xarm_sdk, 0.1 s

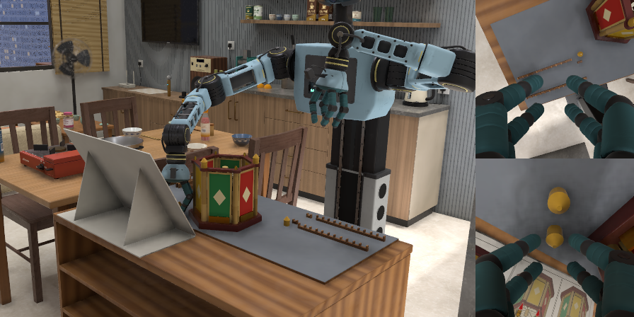R 602 -203 34, 19 16 -97, -63 77 1, 28, tips 18 -22 131, 19 22 131, -19 22 131, -19 -23 131. L 409 186 333, 16 -6 -98, -35 -94 0, 24, tips 19 20 131, 19 -20 131, -19 -20 131, -19 20 131. Base. Camera 1582 962 590, -71 -66 -25, -68 73 2
right.set_servo_cartesian([601.8, -202.7, 34.4, 179.7, 14.2, -140.7])
right.set_gripper_position(216)
right.move_thumb(18.4, -22.2, 130.8)
right.move_index(18.6, 22.4, 130.9)
right.move_middle(-18.6, 22.3, 131.3)
right.move_ring(-18.6, -22.5, 131.3)
left.set_servo_cartesian([408.9, 186.4, 333.4, 180.0, -10.0, -20.3])
left.set_gripper_position(182)
left.move_thumb(18.6, 19.8, 130.9)
left.move_index(18.6, -20.2, 131.3)
left.move_middle(-18.6, -20.4, 131.4)
left.move_ring(-18.6, 19.7, 131.1)
base.move(0.0, 0.0, 0.0)

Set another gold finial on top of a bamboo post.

right.set_servo_cartesian([601.8, -203.1, 30.8, 179.8, 14.2, -140.7])
right.set_gripper_position(218)
right.move_thumb(18.4, -21.9, 130.8)
right.move_index(18.6, 21.7, 130.9)
right.move_middle(-18.6, 22.9, 131.5)
right.move_ring(-18.6, -22.4, 131.5)
left.set_servo_cartesian([408.7, 186.4, 333.4, 180.0, -10.0, -20.3])
left.set_gripper_position(179)
left.move_thumb(18.6, 19.0, 130.8)
left.move_index(18.6, -20.3, 131.3)
left.move_ring(-18.6, 19.2, 131.0)
base.move(-0.2, -0.1, 0.0)
